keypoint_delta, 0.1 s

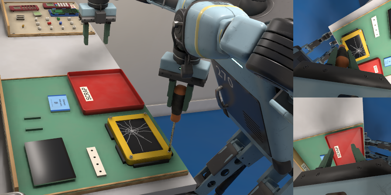R -100 543 1230, 1 100 2, 93 -2 36, 56. L 144 516 843, 1 100 -1, -95 1 32, 29. Base. Camera 708, 7 52 85, 99 -13 0

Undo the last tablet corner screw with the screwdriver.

R500500500 L500502500527500491473500510 B500500500
